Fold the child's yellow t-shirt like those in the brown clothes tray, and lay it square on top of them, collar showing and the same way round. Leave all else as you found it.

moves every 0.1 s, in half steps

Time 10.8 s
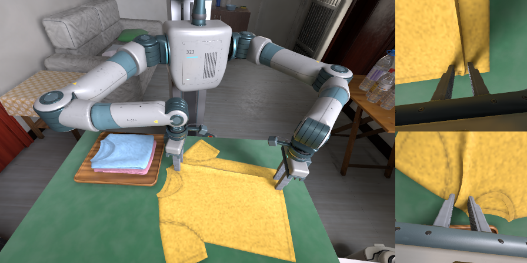C544 R488652356500600500482500402027e403586356 L583651338500600500519500598026e632578407

hold
hold
hold
R500506502502502500494 L502506502502500500495
hold
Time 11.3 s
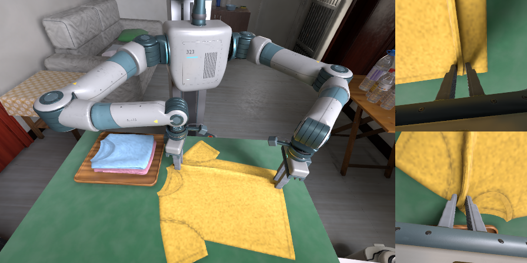C544 R488652356500600500482500402021e403586356 L583651338500600500519500598022e632578407

R500504502
hold
R500504502500500500494 L502506502500500500494
hold
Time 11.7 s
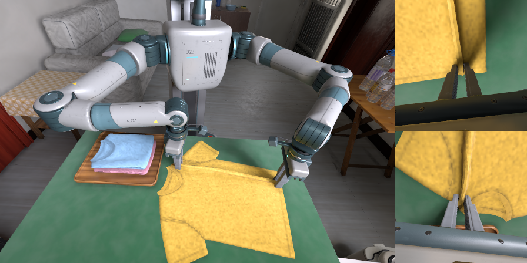C544 R488652356500600500481500402015e403586356 L583651338500600500519500598016e632578407

hold
hold
R500504502500500500495 L502506502500500500494
hold
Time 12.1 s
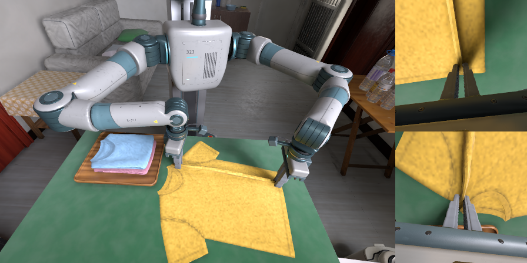C544 R488652356500600500481500402011e403586356 L583651338500600500519500598011e632578407

hold
hold
R499506504502500502497 L502506502500498500497
R499504504502500502497 L502506502500498500504
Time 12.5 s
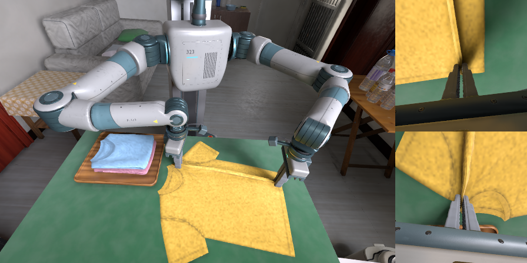C544 R488652356500600500481500402006e403586356 L583651338500600500519500598007e632578407

hold
hold
R500506502500500500495 L502506502500500500490
hold
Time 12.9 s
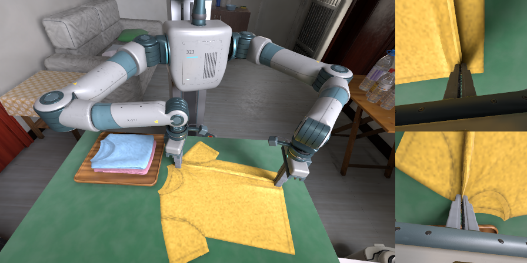C544 R488652356500600500481500402004e403586356 L583651338500600500519500598004e632578407

R499504504
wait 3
R500506502
hold
L502504502
hold
hold
R500500502 L502500502
R500494502500498500500 L501494504
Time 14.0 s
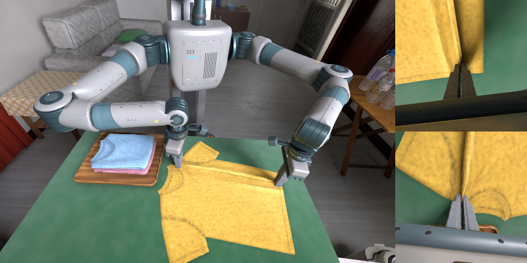C544 R488652356500600500481500402004e403586356 L583651338500600500519500598004e632578407

R500480502 L501480506498498500500
R500464502498498502500 L503466509496498501500
R500444500494496501500 L502444510494496501500
R500432500492496501500 L504430513494496501500
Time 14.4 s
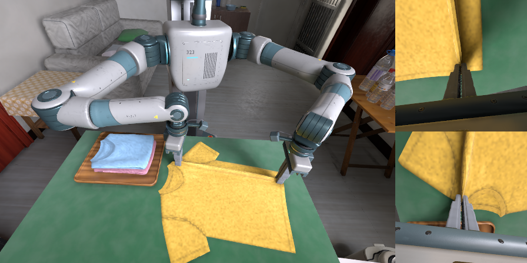C544 R488646355499600498483498402004e403584356 L583646339500600498518502598004e634576408

R500424498492496501500 L502422512492496501500
R500420498492496501500 L504420513492496501500
R501418496491496503500 L502420512491494503500
R500418498493494503500 L504420513491494503500
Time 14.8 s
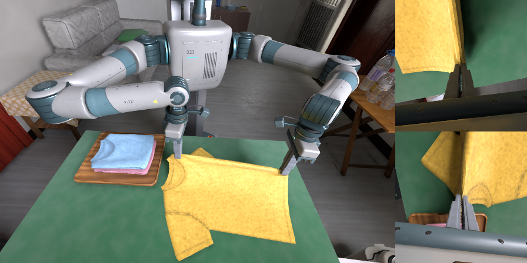C544 R488634355499600494485493401004e404577355 L584634340499600493515507599004e637570411

R500418498491494503500 L504420513492494501500
R500420498491494503500 L504420513492496501500
R500420498492496501500 L502418512492496501500
R501418496492496501500e506444501 L502418514492496501500
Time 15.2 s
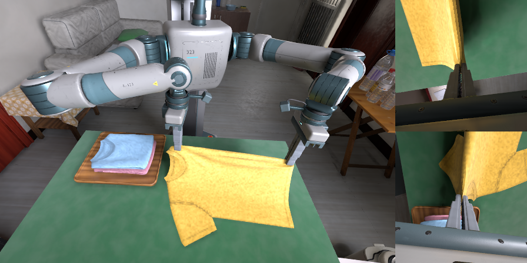C544 R488622354499599489488489401004e406570355 L584622342499599489512511599004e639564414

R500418498492496501500e505432505 L504418515492494501500
R500420498491494503500e501420508 L502420512492494501500
R500428500 L502428512
R500438498494496501500 L502440510494496501500
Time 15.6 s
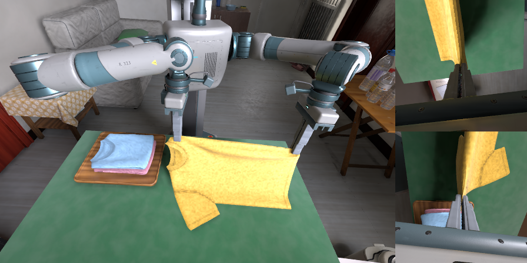C544 R488611353498599486490486402004e406558356 L585611343499599485510515598004e641558417

R500454498 L501456508
R500470500 L501470504
R500482502 L501482504
R500490502498500502500
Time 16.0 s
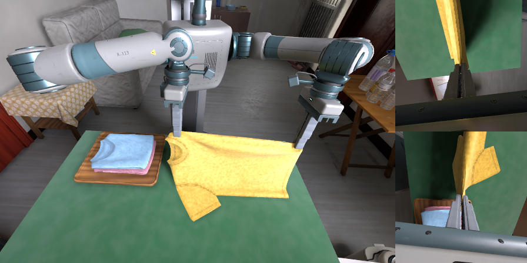C544 R488605353498599484491484402004e406554357 L585605344498599483509517598004e641555418

hold
hold
hold
hold
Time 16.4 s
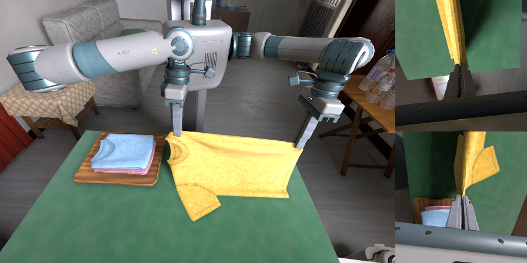C544 R488605353498599484491483402004e407554356 L585605344498599483509517598004e641555418

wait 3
R500494502498498500500e497490504 L499494504498498500500
R499488504e495478507 L499486508
R499474506496496499500e494464511 L500474516496496499500
R499460508494494499500e496462512 L500460524494496501500
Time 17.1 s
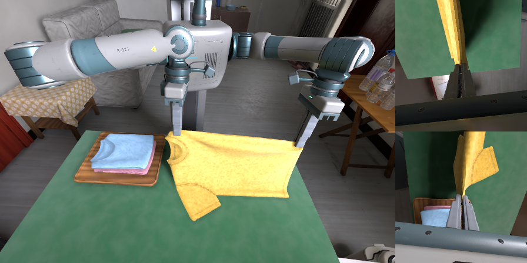C544 R488604353498598483492483402004e406551357 L585603345499598483508517598004e641554419

R500446510492494499500e500458512 L501446533492494501500
R500434510490492500500 L502434539490492500500
R502428512488492500500 L501426543488490500500e515460535
R502424512488490500500e501444518 L501424545488490500500
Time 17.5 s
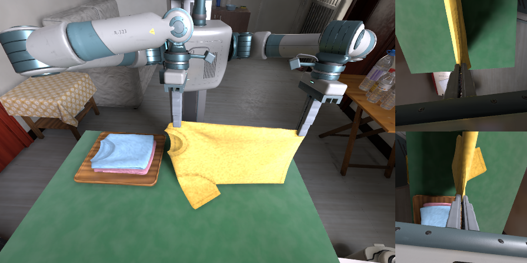C544 R488595354499598478496478403004e406544359 L585595350499597478504522597004e644550424

R502424514488490500500e498434526 L501424545488490500500
R500424512488490500500e498434528 L501424547488492500500
R500424512488490500500 L503424545488490500500
R500424512488490500500 L501424545488490500500
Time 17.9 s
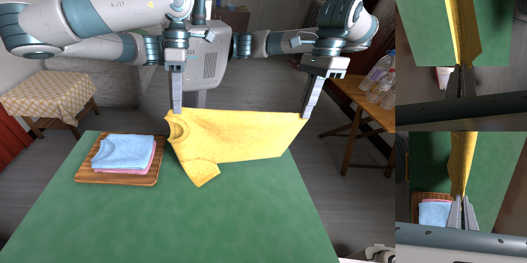C544 R489583356501596472501472404004e406534364 L585583357501596471499529596004e646543430

R500424512488490500500e498446528 L503424545490490500500
R500424512488490500500e497440534 L501426545490490500500
R500430512488492500500e495444534 L502430541490492500500
R500440512490492500500e498458526 L500440536490492498500
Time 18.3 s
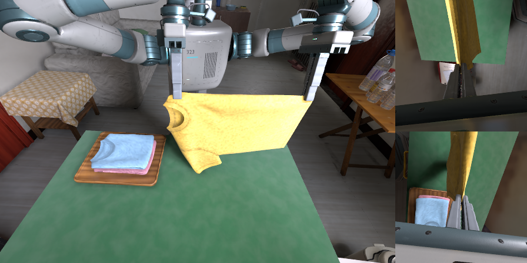C544 R489571358502594466506466406004e405525368 L586572363502594465494535594004e648538435

R501456508492494499500 L500454526
R501468504494496499500 L499468518496496499500
hold
L501490506
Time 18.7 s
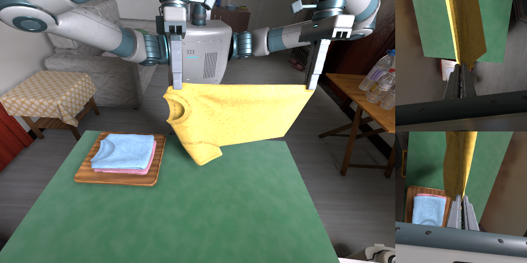C544 R489566358504593463508463408004e405522371 L586566367503593463492537592004e648535438

hold
hold
hold
hold
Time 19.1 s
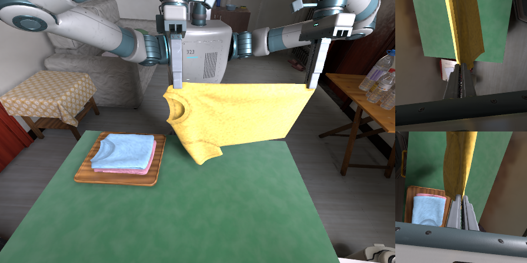C544 R489565358504593463508462408004e405522371 L586565367503593463492537592004e648534438

hold
hold
hold
hold
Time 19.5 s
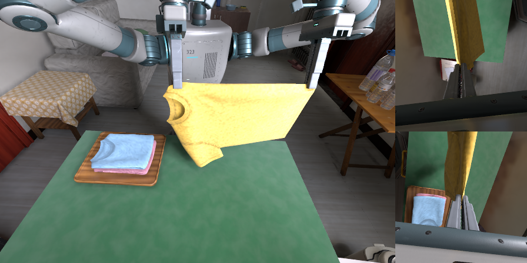C544 R489565358504593463508462408004e405522371 L586565367503593463492537592004e648534438

hold
hold
hold
hold
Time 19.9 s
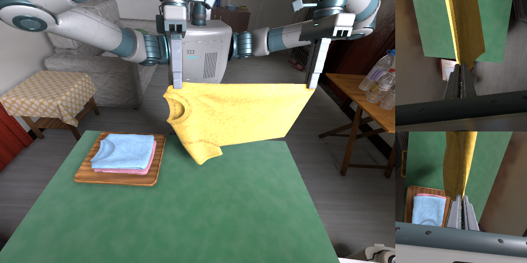C544 R489565358504593463508462408004e405522371 L586565367503593463492537592004e648534438

R498500500 L498500500
R499502496 L499502496498500500500
R500506488 L500508488
R501512480 L501512478
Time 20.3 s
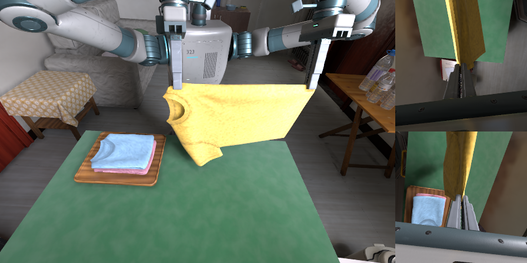C544 R489566358504593463508462408004e405522371 L586566366503593462492538592004e648535437

R503518470 L503520468
R502526460498500502500 L502526460498500500500
R504532450 L504532450496500499500
R503538442496500499500 L503538442
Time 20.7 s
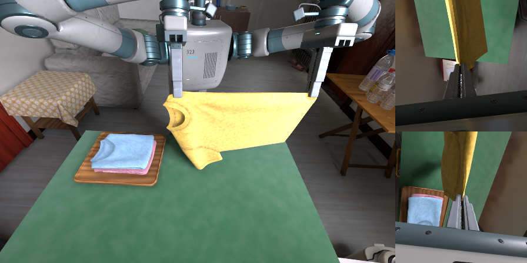C544 R489569353503593463508462408004e405525368 L586569361503593462492538592004e647537434

R504544438496500499500 L504544438496500499500
R504548436494500499500 L504548436496500499500
R504550436 L504552434494498499500
R504552436494500499500e501536482 L506552434e490530472
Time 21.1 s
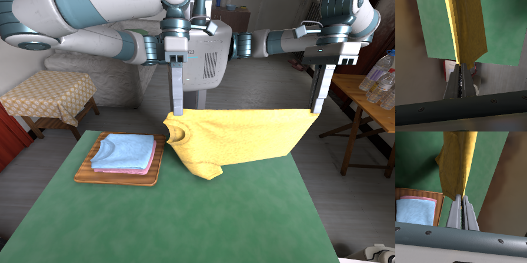C544 R490577342503592461508461408004e405532365 L587577350504592461492539592004e646542430

R506552436 L504554436494500499500
R504554436494500499500 L504554436
R504554436 L504554436494500501500
R504556436 L506556436
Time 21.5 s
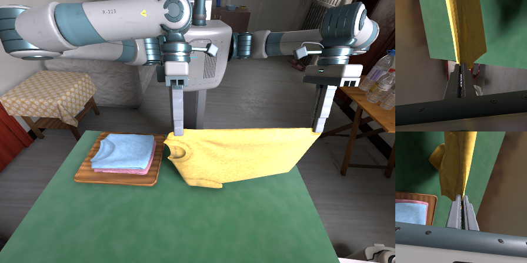C544 R491586331503591459508459409004e405537363 L588586340504591459492541591004e644546425

R506556436496500499500 L506556438494500499500
R506556438494500501500 L506556438494500499500
R505558440 L506558438
R505558440494500499500 L505558440494500499500
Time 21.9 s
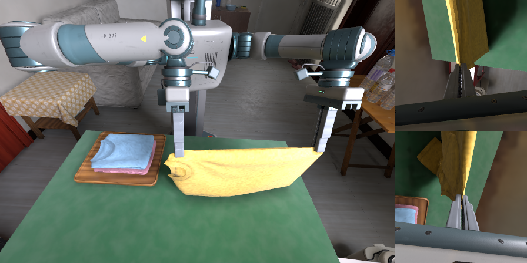C544 R492595321503590457508457410004e406543360 L589595330504590457492543590004e642552420

R503560440494500499500 L505560440
R503560440e508536485 L505560442494500499500
R505560444494498499500 L503560444
R504560446 L504560446494500499500
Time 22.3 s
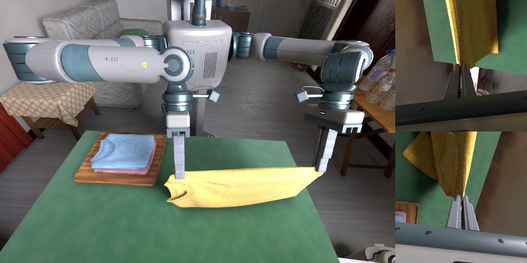C544 R493605312503590456508455411004e407549358 L590605320504589455493545589004e640558416

R503556452 L503556452
R503548456496500499500 L504550458
R501540466 L503540466496500499500
R502532474496500499500 L502530474
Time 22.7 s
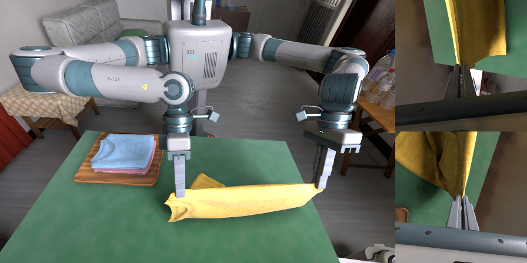C544 R494613304504589454508454411004e408554356 L590613313504589454493546588004e637563413

R501522482 L501522482
R502514490 L502512488
R501506494 L501506494
hold
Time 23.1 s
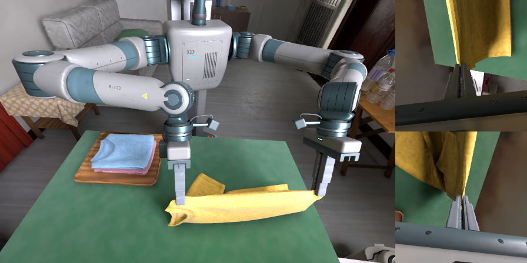C544 R494616302504588454508453412004e409556355 L591616310504588453493547588004e636565411

hold
hold
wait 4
R499498506 L499500506
R498500510498500500500 L500500510498500502500
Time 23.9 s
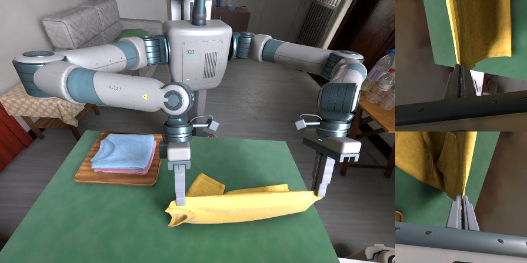C544 R494617302504588453508453412004e409557355 L591617310504588453493547588004e636565411

R499502518 L499504518
R498506526496502499500 L500506526496498501500
R498512536494502501500 L498512536496498499500
R497518544492500501500 L497518544494500499500
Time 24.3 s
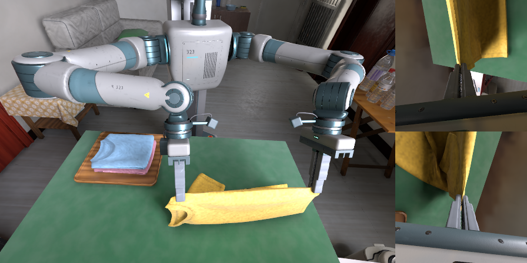C544 R493618305504587451507451413004e408557355 L590618314504587451492549587004e639566414

R496522550492500501500e491508503 L496522552494500499500e532512531
R496526554492500499500e490510502 L497526556492500501500e531514535
R495530556492500499500 L495530556492500501500
R495534556492500499500 L496532554492500501500
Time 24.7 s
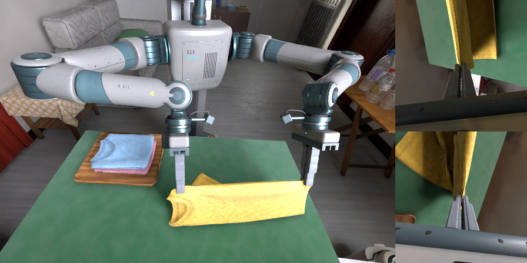C544 R493622313504585447507447415004e406558356 L590623322504585448492553585004e644568419

R496538554492500499500 L496538552492500501500
R496542550 L496542550492500499500
R497544548494500501500 L497546548492500499500
R497546546492500501500 L495546548492500499500
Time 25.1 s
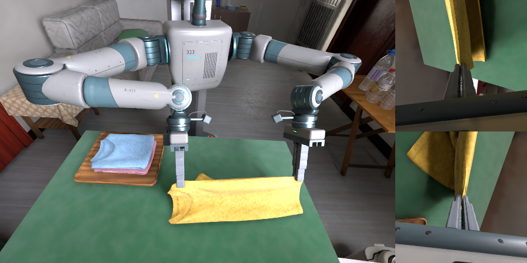C544 R492629321505583445507444417004e405562356 L589629329505583444493556582004e648572424

R497546548492500501500 L497546548
R497544548492500499500 L496544550492500501500
R496540552492500499500 L496540552492500501500
R494536554490500498500e511528494 L496538554490500500500
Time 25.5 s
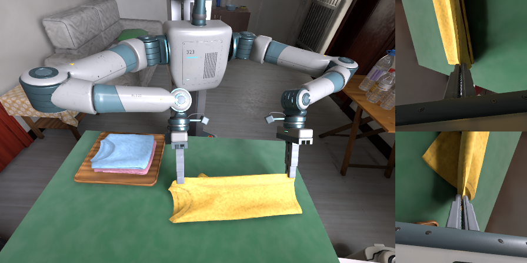C544 R492636328505581441507441420004e406567355 L589636337505580441492560580004e652578429

R496532554490500498500 L494532554492500499500
R494530550490500500500 L496528552492500499500
R497524544 L495522546492500499500
R496518538494500501500 L496518538
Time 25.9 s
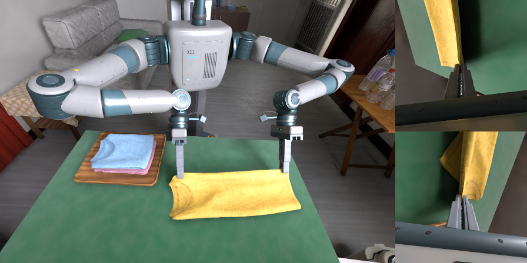C544 R491641335505578437507437423004e408571354 L588641344505578438493563578004e654582434

R498512528 L498512528
R497508522 L497508520498500500500
L498502510498500500500
R499500506 L499500506
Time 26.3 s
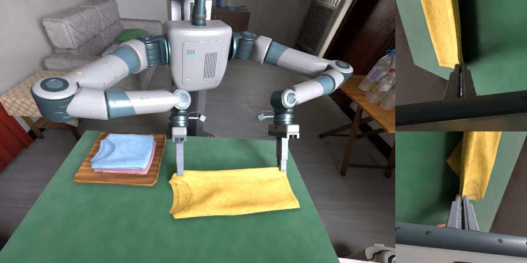C544 R491642339505577436507436424004e410573353 L588643347505577436493564577004e655584436

R499498504498500500500
R500498502
hold
hold
R499500504 L499498504e498494498
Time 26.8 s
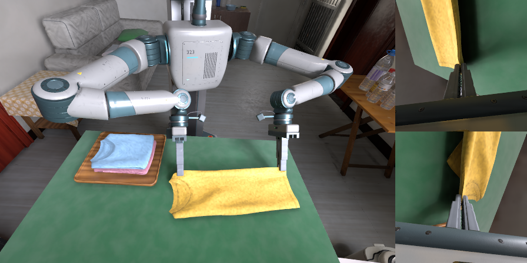C544 R491642339505576436507435424004e410574353 L588643347505577436493564576004e655584436

R499502508502500500500 L499500508
R498504514 L498502514
R497506518506500499500 L499506520
R499510522506500499500 L498508524502500498500
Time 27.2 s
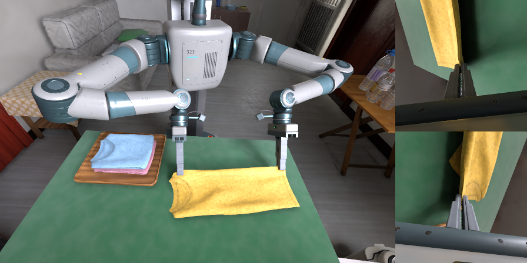C544 R491643340505577437507436423004e410574353 L587643349505577436493564576004e656584436

R499512522508500499500 L498510526
R498512524 L496512526
R499512522506500501500 L496512526502500500500
R497514522506500501500 L496514524502500500500
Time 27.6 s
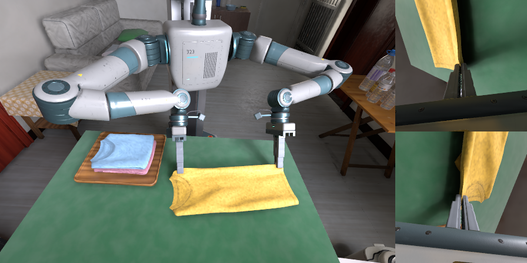C544 R490645343505580440507439421004e410575353 L587645352506577437493563577004e656585437

R497514520506500501500 L498514524504500501500
R497512518506500501500 L499512520
R498508512 L498508514
R499504508 L499504508
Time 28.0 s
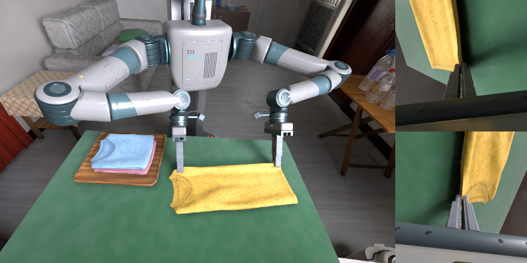C544 R490647346505582442507442419004e410576353 L587647355505579438493562578004e657586439

hold
hold
hold
R499500504502500500500 L499498508
R499500506504500499500 L498498512
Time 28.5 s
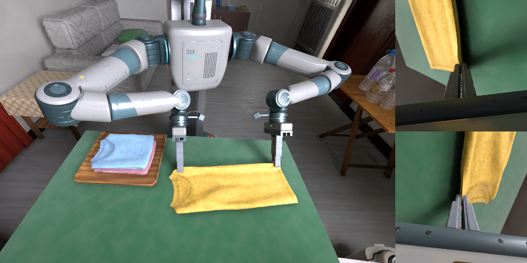C544 R490648346505582443507443418004e410577353 L587648356505579439493562578004e657586439

R498498510506500499500 L500498516
R498498510 L500498516
R499498508504500501500
L499498508
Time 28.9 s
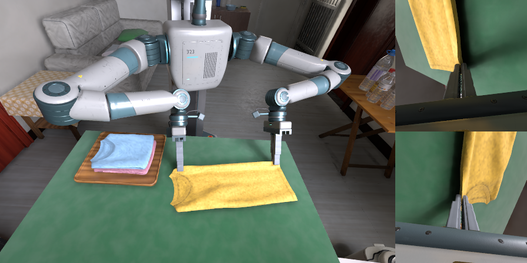C544 R490648348505583445507445417004e410576353 L587648358505579438493562578004e657587440

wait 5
R498498502
hold
hold
R498498502500500500510 L500498502500500500510
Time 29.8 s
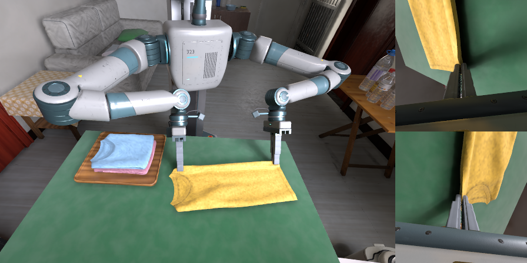C544 R490648348505584446507446416004e409576353 L587648358505579439493562578004e657587440

R498498502500500500508 L500498502500500500508
hold
hold
hold
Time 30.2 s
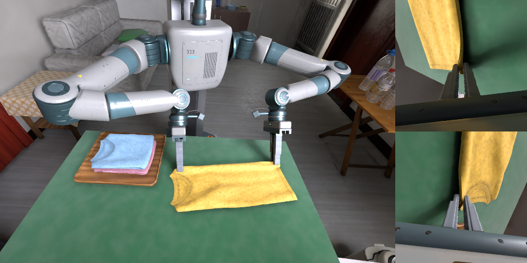C544 R490648348505584446507446416012e409576353 L587648358505579439493562578012e657587440

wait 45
R500498502500500500509 L498498502500500500509
hold
hold
hold
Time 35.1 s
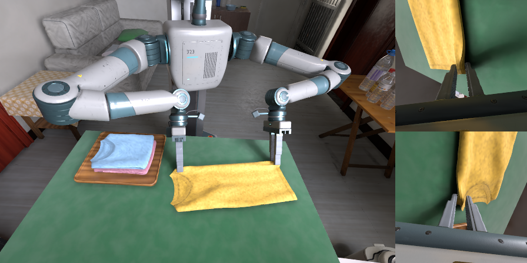C544 R490648348505584446507446416021e409576353 L587648358505579439493562578021e657587440

R499496506502500500500 L499496506502500500500
R498492510508500501500 L498490512506500501500
R497484518516500500500e491474505 L499484520512500500500e502490498
R498476526524500502500 L498476528520500501500e498462490
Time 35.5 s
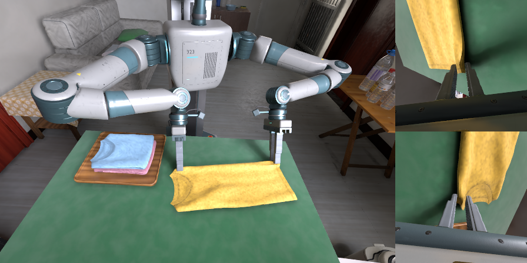C544 R490647349504586450507450414021e409575353 L586647360505581442493559581021e657586440

R497466530530500503505 L497466534528500502505
R497456532534500503500 L497456534534500501500
R498446528536500502510 L497444530538500502511
R498434524538500502500 L499434522540500502500
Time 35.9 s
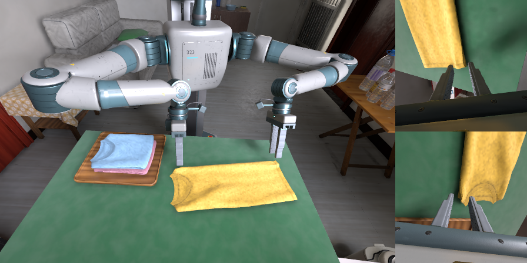C544 R489641353503593464508464407036e406568355 L586641364504589454492546588036e657577437

R500430514536500502507 L498430512542500502508
R499430508532500501500 L497430504538500504500
R500444502526500502500 L498444500532500503500
R500464500 L498464500
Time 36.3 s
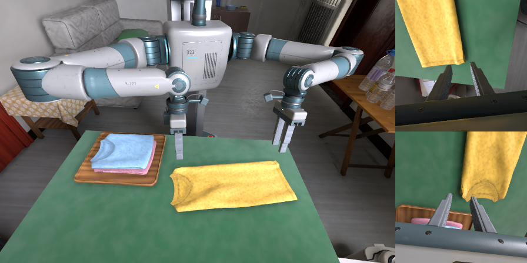C544 R489630354502598483508482402043e404561357 L586630365502597475492525596044e654568432

L500482502
hold
hold
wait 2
R502498502500502498500 L498498500500498500500
